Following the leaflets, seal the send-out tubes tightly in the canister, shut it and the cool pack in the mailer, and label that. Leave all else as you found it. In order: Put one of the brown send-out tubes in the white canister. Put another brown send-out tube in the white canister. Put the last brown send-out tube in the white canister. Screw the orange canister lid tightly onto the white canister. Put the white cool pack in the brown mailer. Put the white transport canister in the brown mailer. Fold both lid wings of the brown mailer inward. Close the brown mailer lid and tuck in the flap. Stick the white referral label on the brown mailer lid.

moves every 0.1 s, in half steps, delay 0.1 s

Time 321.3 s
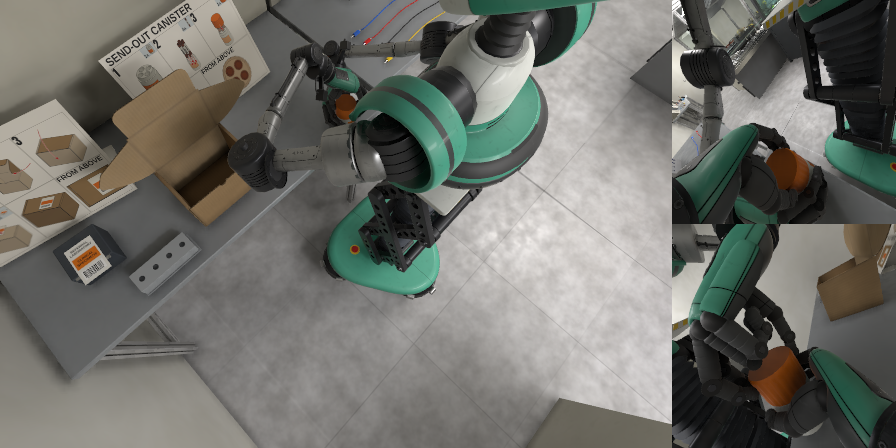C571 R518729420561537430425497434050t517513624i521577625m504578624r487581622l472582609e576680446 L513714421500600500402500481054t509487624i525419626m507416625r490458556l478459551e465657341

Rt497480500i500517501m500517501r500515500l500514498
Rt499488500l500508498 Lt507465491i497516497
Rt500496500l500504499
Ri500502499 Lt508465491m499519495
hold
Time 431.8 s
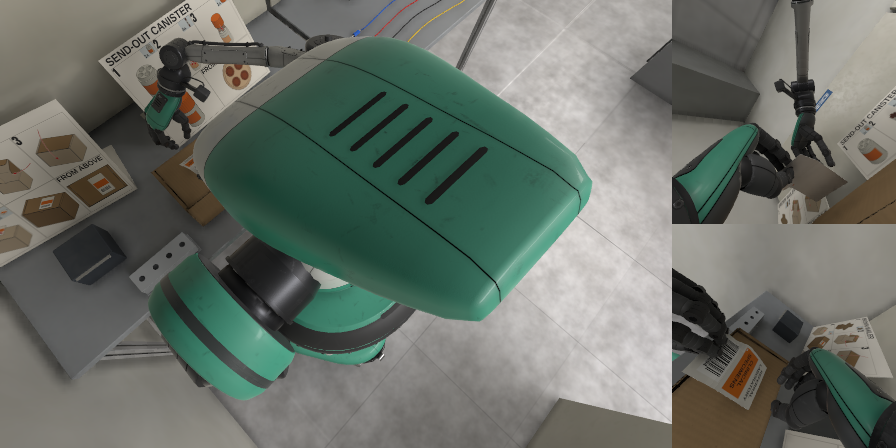C571 R405695380503600496427500431024t515527625i521566626m504566625r487567621l472569609e501642391 L427690359412521543512597478000t515461623i521449625m504448624r487453622l472451609e469690248

L478510518508508492500
L472514520510512491500
L476518517508510492500
L486526508505506495500
R501502498 L498532501
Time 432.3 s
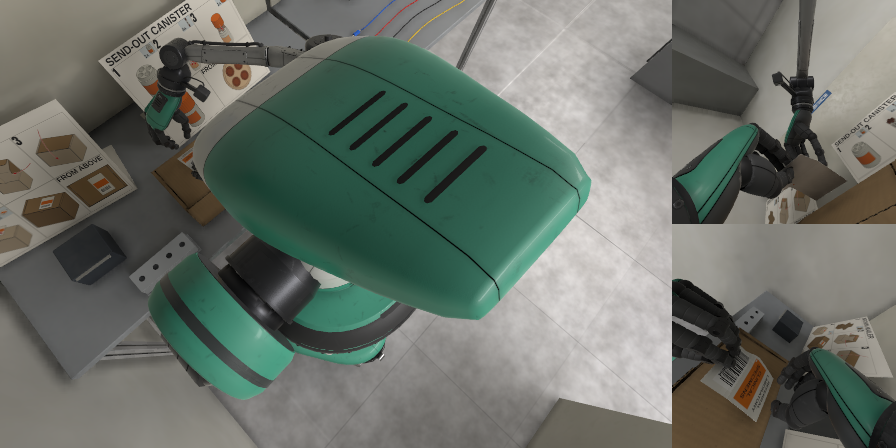C571 R405695380503600496427500431024t515527625i521566626m504566625r487567621l472569609e501642391 L421694363417523551517597483000t515461623i521449625m504448624r487453622l472451609e464690251

R508518492 L507536496
R515536486 L509536494
R515548486 L507534494
R509548489 L503530495
R505542495 L502518499
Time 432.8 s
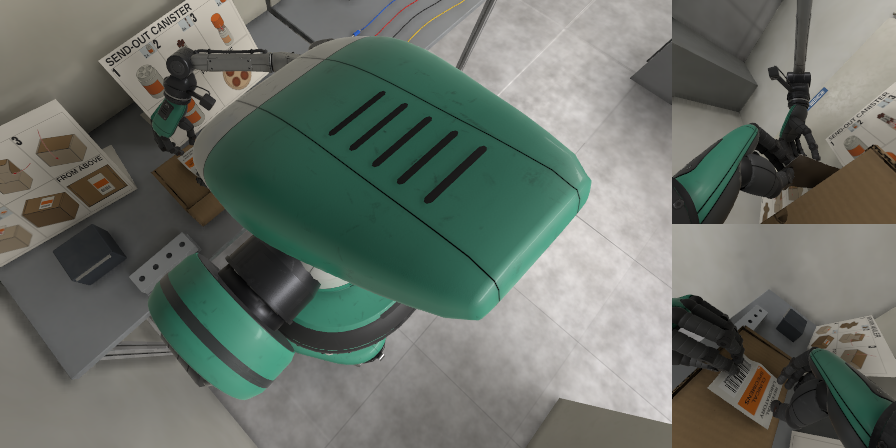C571 R407702378503600497427500431024t515527625i521566626m504566625r487567621l472569609e503647391 L423702362417523551517597483000t515461623i521449625m504448624r487453622l472451609e464690252

R503534497 Lt501493498i499506498
R501520498 L500500500
hold
hold
Rm500502501
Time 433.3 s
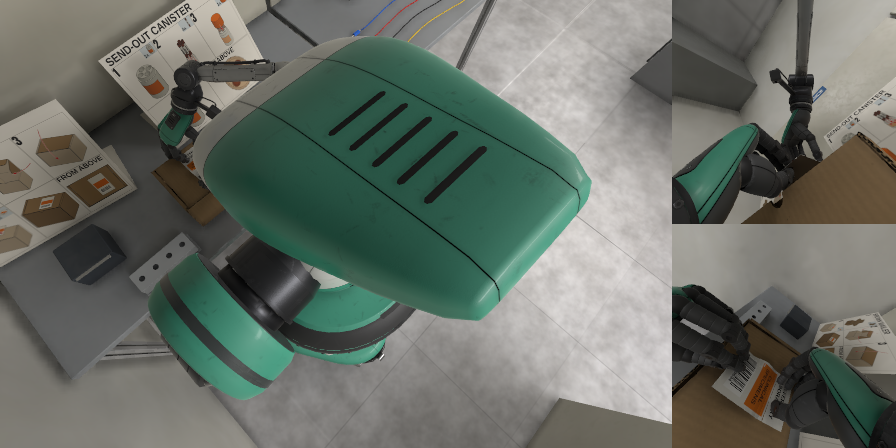C571 R408708377503600497427500431023t515527625i521566626m504565625r487567621l472569609e503649390 L423704362417523551517597483000t515461623i520450625m504448624r487453622l472451609e464690252

hold
hold
Rm501503501
hold
L502500499
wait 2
Rm500503502
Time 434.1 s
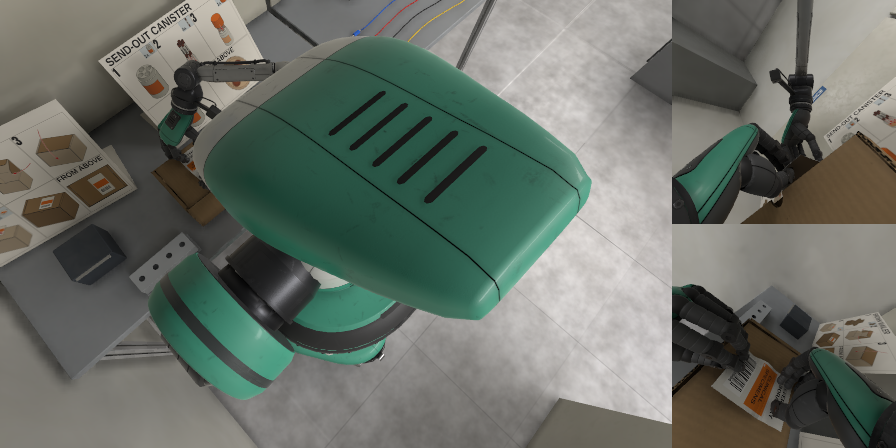C571 R408708377503600497427500431023t515527624i521566626m504565625r487567621l472569609e503649390 L423704362417523551517597483000t515461624i520450625m504448624r487453622l472451609e464690252

Rm499504502
R500506500
R500510500 L500498500
R501512502
R501514502
R501516502m500505502
R501518502
hold
Lt500491497i500507497m500502500
Rm499506503
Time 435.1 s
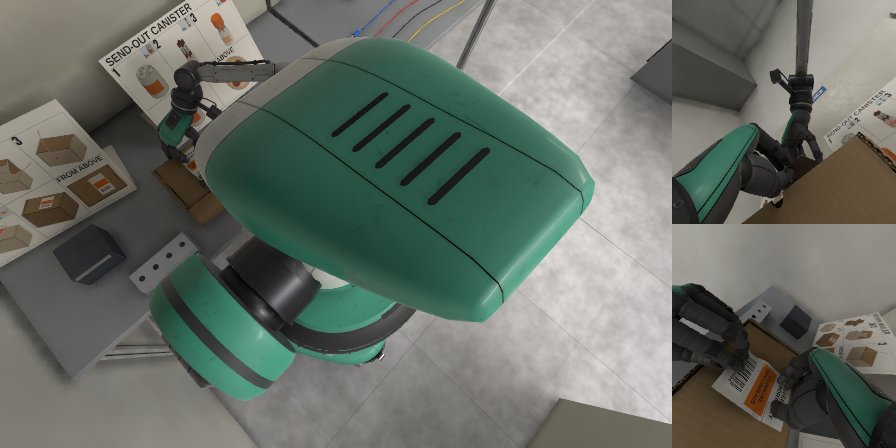C571 R407708377503600497427500431024t515527624i521566626m504565625r487567621l472569609e503649390 L423704362417523551517597483000t515461624i520450625m504448624r487453622l472451609e464690252

hold
hold
Rm499507503 Lt500495499i499503499m500501500
Lt500499500i499500500m500499500
Lt500501500i500499500r500499500l500499500
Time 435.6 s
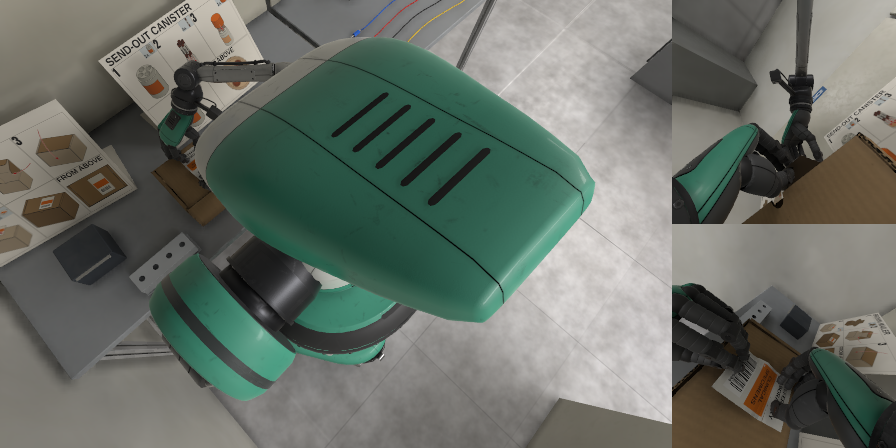C571 R407708377503600497427500431024t515527624i521566626m504565625r487567621l472569609e503649390 L423704362417523551517597483000t515462624i520450625m504448625r487453622l472451609e464690252

R501520502m499508503 Lt500502500i501498500m500498500r500498500l500498500
Lt500502500i501497500m500497500r500497500l500497500
Lt500502500i500497500m500497500r500496500l500496500
Rt500501500 Lt500506499i500492500m500492500r500489501l500490500
Rm500509504 Lt500507499i500492500r500491500
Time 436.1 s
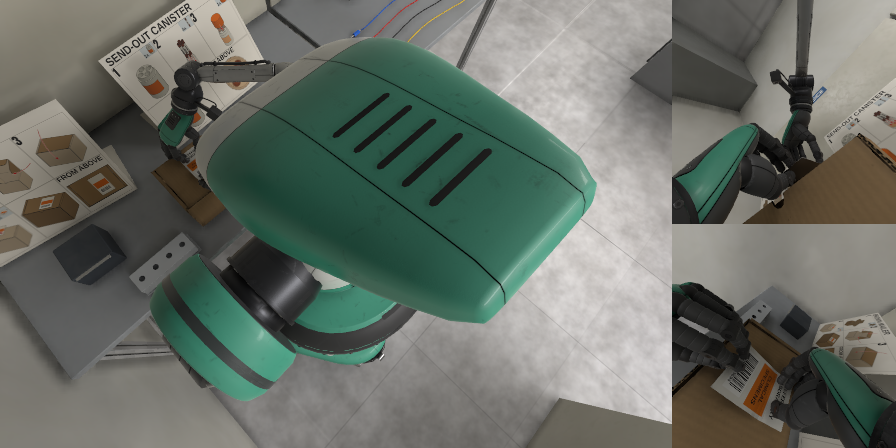C571 R408708377502600497427500431024t515527624i521566626m504565625r487567621l472569609e503649390 L423704362417523551517597483007t515466624i521445625m504444625r487447622l472445609e464690252

Lt500507500r500493499
Lt500506500r500495500l500495500
L501506498t500506501i500499501r500496500
Rm499510504 L503504495t500506501
L508504490t500506501
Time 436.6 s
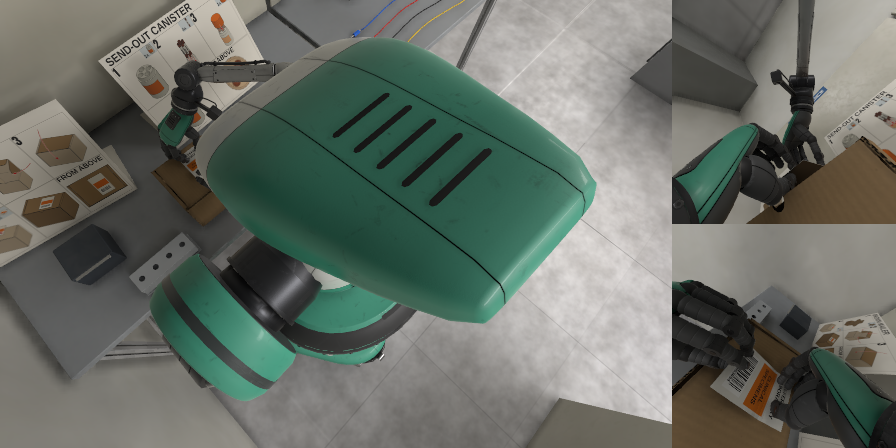C571 R407708377502600497427499431024t515527624i521566626m504565625r487567621l472569609e503649390 L423703362417523551517597483017t515470624i521439626m504439625r487438622l472436609e465690252

L511506487
L513506486t499504500
Rm499511504 Lt498503500
Lt497502499
Rt499502500
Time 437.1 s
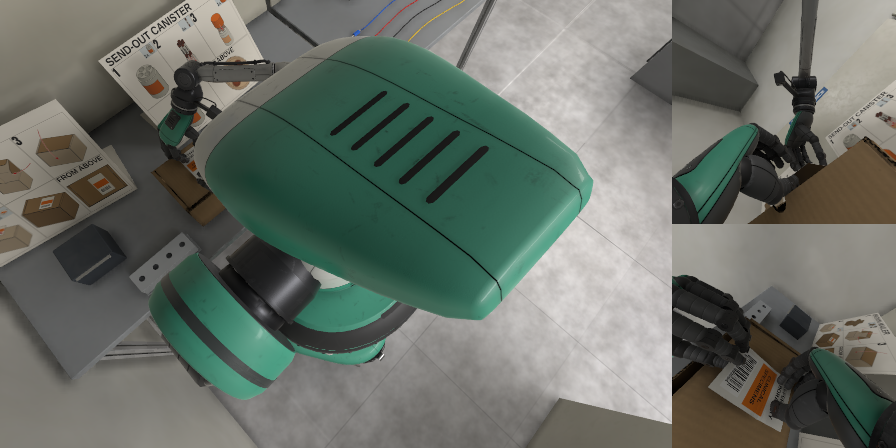C571 R407708377502600497427499431024t516527624i521566626m504565625r487567621l472569609e503649390 L424703360417523551517597483019t517473625i521439626m504439625r487438621l472436609e465690250

Rm499511504 Lt496502499
Rt498502500 Lt496502500
Rm499511504 L507502494t496502500
Rm499511504 L506498492e495500489
L504496493
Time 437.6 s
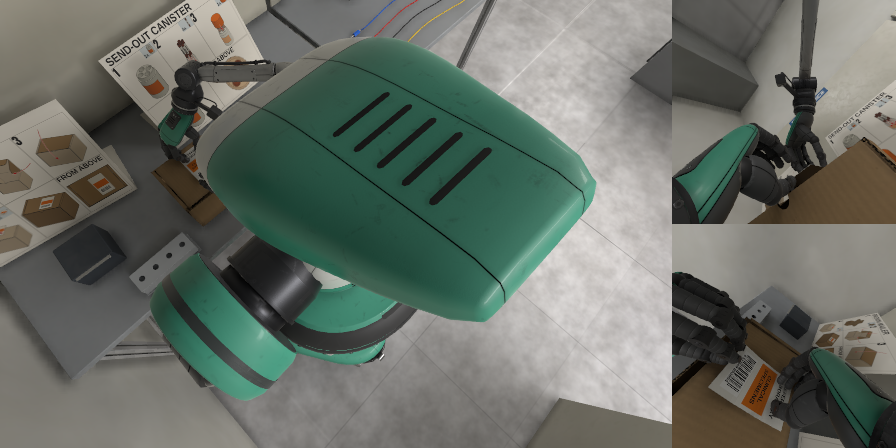C571 R408708377502600497427499431023t515528624i521566626m504566625r487567621l472569609e503649390 L426703359417523551517597483019t513473624i521439626m504439625r487438621l472436609e465690249

R500520500t499501499m500511504 L504498493t501498500
L508500490t502496500
Rt499500499 L509500487t502495500
Rt499500500
hold
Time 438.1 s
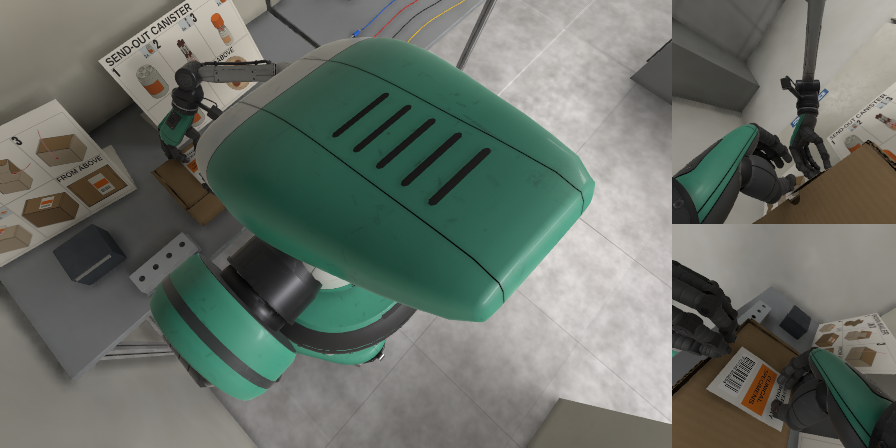C571 R408708377502600497427499431023t515528624i521566626m504566625r487567621l472569609e503649390 L428702356417523551517597483015t515468624i521439626m504439625r487438621l472436609e466690246

Rm500512505
hold
L498502501
R500514500t499495501i500505500m500517505r500504500l500504500 L498500486
R502504499t499494501m500518504e499492502 L498496461
R501494498t499493501m500519504 L490490439
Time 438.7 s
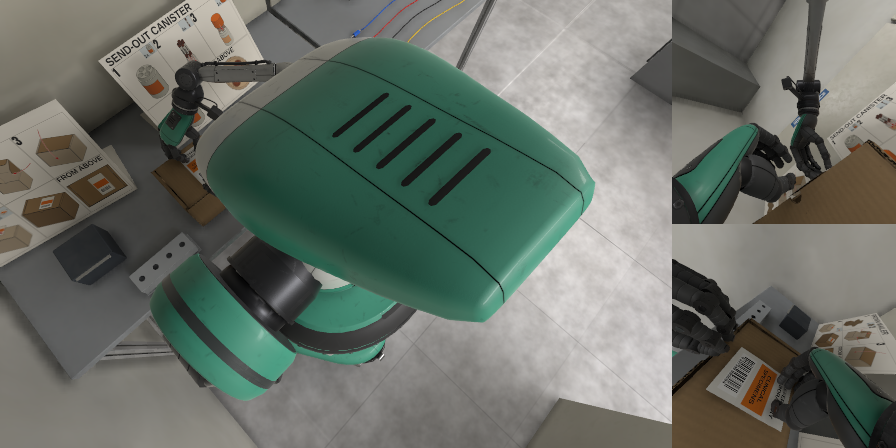C571 R408708377502600497427499431026t515527624i521568626m504567625r487569622l472571609e504648390 L429702355417523551517597483014t515468624i521439626m504439625r487438621l472436609e466689243

R502488493t500496500 L476482426
R514488484t501500500 L458478422
R531490469m500495499 L443474428
R536504465t501502500m500488497 L435472435e458474437
R526522474m500488497 L432470442e455470442
